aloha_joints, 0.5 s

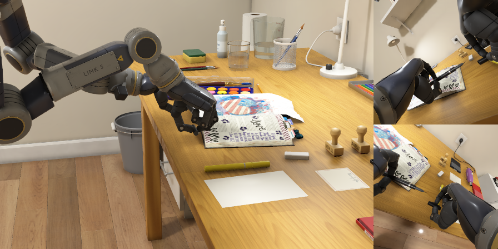R joints -68 30 57 93 -29 -72 13, 510 -30 74, 0 9 -100, 100 -9 -1, 1, tips 17 34 107, 19 55 108, 6 45 63, -10 43 56, -22 42 51. L joints 63 34 -117 100 -48 -55 87, 529 109 88, 64 0 -77, -77 0 -64, 0, tips 19 -36 106, 19 -55 108, 6 -45 62, -10 -43 56, -22 -42 51. Torso joints 561. Camera 247 -1217 535, 19 92 -34, 98 -20 -1
[1.099, 0.594, -2.037, 1.751, -0.835, -0.957, 1.526, 0.00, 0.019, -0.036, 0.106, 0.019, -0.055, 0.108, 0.006, -0.045, 0.062, -0.010, -0.043, 0.056, -0.022, -0.042, 0.051, -1.186, 0.527, 0.992, 1.632, -0.509, -1.264, 0.220, 0.01, 0.017, 0.034, 0.107, 0.019, 0.055, 0.108, 0.006, 0.045, 0.063, -0.010, 0.043, 0.056, -0.022, 0.042, 0.051, 0.561]

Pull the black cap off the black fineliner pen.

[0.977, 0.616, -1.881, 1.759, -0.445, -1.023, 1.282, 0.00, 0.021, -0.051, 0.098, 0.022, -0.040, 0.097, 0.007, -0.045, 0.063, -0.010, -0.043, 0.056, -0.022, -0.042, 0.051, -0.972, 0.702, 0.935, 1.335, -0.580, -1.127, 0.117, 0.00, 0.020, 0.050, 0.098, 0.022, 0.042, 0.099, 0.006, 0.045, 0.063, -0.010, 0.043, 0.055, -0.021, 0.041, 0.051, 0.561]
